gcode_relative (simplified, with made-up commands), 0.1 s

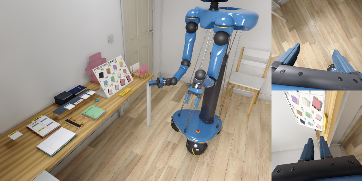R 579 -36 84, 95 -29 -9, -11 -6 -99, 20. L 444 457 142, 39 25 -89, 10 -97 -23, 94. Base. Camera 1108 1397 919, -22 -83 -51, -96 28 -4

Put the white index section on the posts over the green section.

T1 G91 G1 X-2.0 Y-10.6 Z3.1 A4.0 B-0.4 C-2.6 S20.1
